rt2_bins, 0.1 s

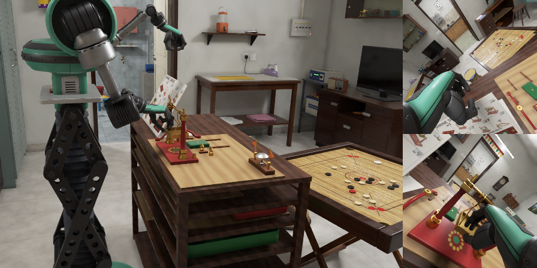R 354 141 124, 40 -7 -91, 92 3 40, 14, tips 15 32 124, 24 61 126, 6 61 125, -10 40 64, -21 38 58. L 473 398 428, 7 -1 -100, -100 0 -7, 8, tips 18 -30 106, 18 -64 108, 6 -44 74, -10 -40 66, -21 -39 60. Base. Camera -61 -1365 563, 35 89 -29, 94 -35 3

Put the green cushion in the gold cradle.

0 120 128 134 128 128 128 218 128 128 128 128 128 128 128 128 128 128 128 128 128 128 128 128 128 128 128 128 128 232 128 128 128 128 128 128 128 128 128 128 128 128 128 128 128 128 128 128
